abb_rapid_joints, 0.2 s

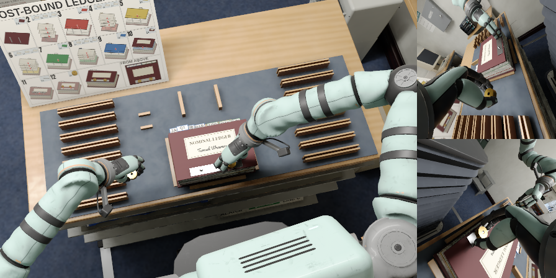R joints 88 48 -107 112 123 -30 -41, 328 -39 98, 0 0 -100, -29 96 0, 30, tips 12 17 105, 20 61 106, 5 60 105. L joints 15 65 -24 129 93 -72 8, 343 215 124, 0 0 -100, -50 87 0, 17, tips 13 -24 104, 20 -52 105, 5 -54 105. Torso joints 379. Base. Camera 57 90 1132, 32 -8 -95, -21 -98 1
T_ROB_R: MoveAbsJ [87.9,47.5,-106.6,112.5,122.6,-30.2,-41.2], vmax, fine, tool0;
T_ROB_R: g_MoveTo 30.3;
T_ROB_R: Set_thumb [12.2,17.4,104.9];
T_ROB_R: Set_index [20.5,60.8,105.6];
T_ROB_R: Set_middle [4.9,59.8,105.2];
T_ROB_L: MoveAbsJ [15.2,65.3,-24.1,128.8,92.9,-72.0,8.1], vmax, fine, tool0;
T_ROB_L: g_MoveTo 16.7;
T_ROB_L: Set_thumb [12.7,-23.6,104.3];
T_ROB_L: Set_index [19.6,-52.0,104.9];
T_ROB_L: Set_middle [5.2,-53.7,105.0];
Set_torso [378.6];
Set_base [0.0,0.0,0.0];

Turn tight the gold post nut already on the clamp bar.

T_ROB_R: MoveAbsJ [88.0,47.6,-106.6,112.6,122.7,-30.2,-41.1], vmax, fine, tool0;
T_ROB_R: g_MoveTo 31.3;
T_ROB_R: Set_thumb [13.0,17.7,104.9];
T_ROB_R: Set_index [20.5,61.5,105.6];
T_ROB_R: Set_middle [4.9,60.4,105.2];
T_ROB_L: g_MoveTo 1.8;
T_ROB_L: Set_thumb [12.7,-34.0,101.7];
T_ROB_L: Set_index [19.7,-48.5,103.8];
T_ROB_L: Set_middle [5.2,-48.0,102.7];
Set_base [0.1,0.0,0.0];
